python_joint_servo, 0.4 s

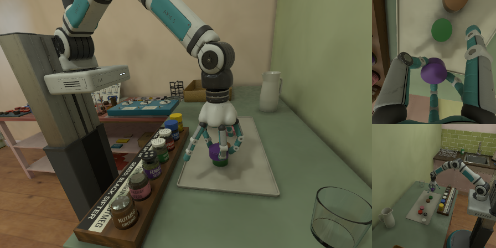R joints 24 56 78 0 46 18, 644 -253 113, 1 0 -100, 74 -67 0, 51, tips 0 -33 146, 95 -31 143, 20 27 146, -20 28 146, -96 -31 142. Torso joints 871. Base. Camera 646 -690 390, -19 90 -40, 98 17 -9
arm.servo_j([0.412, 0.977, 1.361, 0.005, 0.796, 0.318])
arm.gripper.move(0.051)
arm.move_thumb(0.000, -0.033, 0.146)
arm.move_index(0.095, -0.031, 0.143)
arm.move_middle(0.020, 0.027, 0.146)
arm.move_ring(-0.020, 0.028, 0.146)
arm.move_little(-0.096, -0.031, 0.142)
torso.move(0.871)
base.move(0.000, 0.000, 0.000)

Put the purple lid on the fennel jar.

arm.servo_j([0.504, 0.762, 1.683, 0.008, 0.698, 0.447])
arm.gripper.move(0.036)
arm.move_thumb(0.000, -0.018, 0.140)
arm.move_index(0.093, -0.030, 0.144)
arm.move_middle(0.012, 0.017, 0.141)
arm.move_ring(-0.012, 0.017, 0.141)
arm.move_little(-0.095, -0.030, 0.143)
